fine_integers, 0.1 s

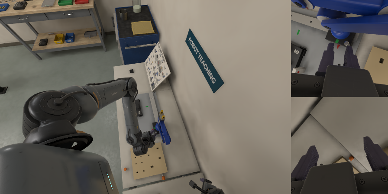R 391 -221 971, 6 -7 -100, -77 -64 0, 94. L 325 184 905, 62 28 -73, -7 -91 -41, 24. Base. Head 61 61. Camera 191 57 1781, 23 42 -88, 88 -48 0
39081,-22090,97092,28100,-13155,1267,9400,32486,18412,90546,-26038,2850,-8905,2385,0,0,0,10688,10699

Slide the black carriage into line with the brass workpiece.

39092,-22131,97112,28103,-13155,1267,9400,32498,18037,89223,-26306,679,-9700,2385,1,8,-1,10673,10698
